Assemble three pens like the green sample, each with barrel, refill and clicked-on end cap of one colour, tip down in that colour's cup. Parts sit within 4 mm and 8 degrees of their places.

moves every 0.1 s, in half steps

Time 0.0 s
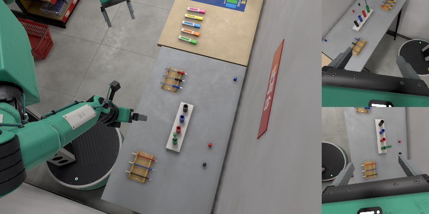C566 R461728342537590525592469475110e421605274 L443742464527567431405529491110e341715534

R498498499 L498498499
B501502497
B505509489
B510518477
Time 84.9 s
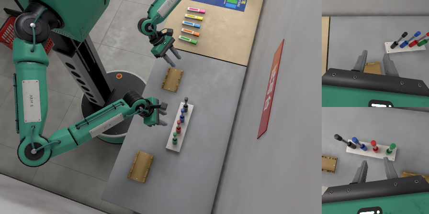C566 R491770355550587500501500400040e385708307 L506767425558571460444500417040e533693509

R472474502
R482484502
R491490503
hold
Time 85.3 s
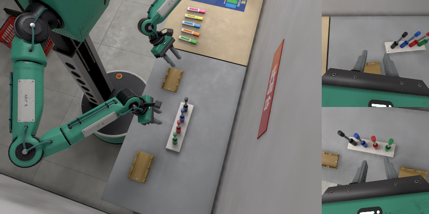C566 R486767355550587500501500400040e381705306 L506767425558571461444500417040e533693509

hold
hold
hold
hold
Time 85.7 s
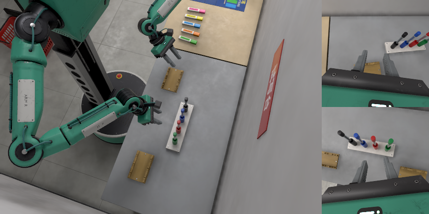C566 R486766355550587500501500400040e381705306 L506767425558571461444500417040e533693509

hold
hold
hold
hold
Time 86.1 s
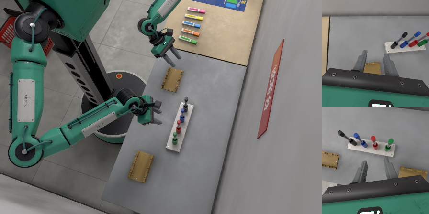C566 R486766355550587500501500400040e381705306 L506767425558571461444500417040e533693509

done
